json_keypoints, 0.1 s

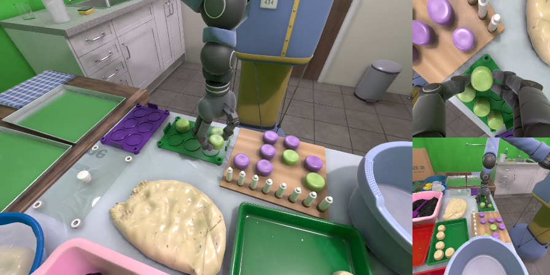R 707 -136 74, 1 1 -100, 67 -74 0, 42, tips 0 -33 177, 15 32 178, -15 31 178. Camera 1119 -44 520, -66 -20 -72, -27 96 -2
{"arm": {"points": [706.0, -136.6, 194.3, 686.5, -112.5, 74.3, 727.9, -158.5, 74.3], "thumb": [0.0, -32.7, 176.6], "index": [15.2, 32.2, 177.7], "middle": [-15.2, 31.1, 177.8]}}

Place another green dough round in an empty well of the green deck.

{"arm": {"points": [703.9, -153.4, 192.9, 688.9, -135.5, 72.8, 720.4, -170.5, 72.9], "thumb": [0.0, -29.5, 175.9], "index": [15.2, 29.6, 177.2], "middle": [-15.2, 28.7, 177.2]}}
